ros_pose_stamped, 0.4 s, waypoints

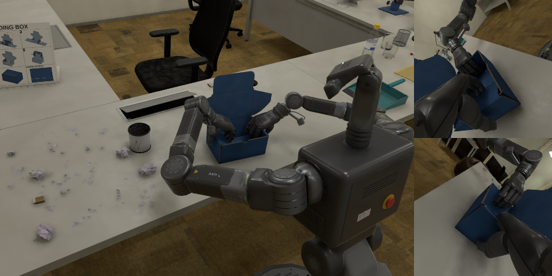R 529 -88 29, 16 16 -97, 11 98 18, 4, tips 16 36 124, 22 55 126, 4 55 126, -12 55 122, -28 84 109. L 549 86 70, 13 -8 -99, 18 98 -6, 69, tips 15 3 124, 21 -83 125, 4 -80 125, -13 -78 122, -27 -78 109. Base. Camera -370 760 963, 66 -43 -61, -51 -86 6
right_pose: {position: {x: 0.5289, y: -0.0878, z: 0.0285}, orientation: {x: 0.061, y: 0.992, z: 0.087, w: 0.074}}
right_gripper: {position: 0.0038}
right_thumb: {thumb_x: 0.0156, thumb_y: 0.0361, thumb_z: 0.1240}
right_index: {index_x: 0.0216, index_y: 0.0549, index_z: 0.1255}
right_middle: {middle_x: 0.0043, middle_y: 0.0549, middle_z: 0.1256}
right_ring: {ring_x: -0.0118, ring_y: 0.0546, ring_z: 0.1219}
right_little: {little_x: -0.0278, little_y: 0.0843, little_z: 0.1094}
left_pose: {position: {x: 0.5488, y: 0.0862, z: 0.0703}, orientation: {x: 0.087, y: 0.993, z: -0.034, w: 0.067}}
left_gripper: {position: 0.0687}
left_thumb: {thumb_x: 0.0149, thumb_y: 0.0025, thumb_z: 0.1245}
left_index: {index_x: 0.0211, index_y: -0.0827, index_z: 0.1249}
left_middle: {middle_x: 0.0039, middle_y: -0.0796, middle_z: 0.1249}
left_ring: {ring_x: -0.0128, ring_y: -0.0780, ring_z: 0.1217}
left_little: {little_x: -0.0270, little_y: -0.0784, little_z: 0.1093}
base: {forward: 0.0000, left: 0.0000, turn_left: 0.000}

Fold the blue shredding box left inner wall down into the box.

right_pose: {position: {x: 0.5273, y: -0.0888, z: 0.0201}, orientation: {x: 0.061, y: 0.992, z: 0.080, w: 0.075}}
right_gripper: {position: 0.0000}
right_thumb: {thumb_x: 0.0182, thumb_y: 0.0620, thumb_z: 0.1124}
right_index: {index_x: 0.0200, index_y: 0.0403, index_z: 0.1194}
right_middle: {middle_x: 0.0050, middle_y: 0.0463, middle_z: 0.1216}
right_ring: {ring_x: -0.0110, ring_y: 0.0468, ring_z: 0.1182}
left_pose: {position: {x: 0.5512, y: 0.0941, z: 0.0503}, orientation: {x: 0.085, y: 0.994, z: -0.006, w: 0.069}}
left_gripper: {position: 0.0549}
left_thumb: {thumb_x: 0.0149, thumb_y: -0.0078, thumb_z: 0.1252}
left_index: {index_x: 0.0206, index_y: -0.0758, index_z: 0.1248}
left_middle: {middle_x: 0.0039, middle_y: -0.0783, middle_z: 0.1249}
left_ring: {ring_x: -0.0128, ring_y: -0.0741, ring_z: 0.1217}
left_little: {little_x: -0.0280, little_y: -0.0765, little_z: 0.1093}
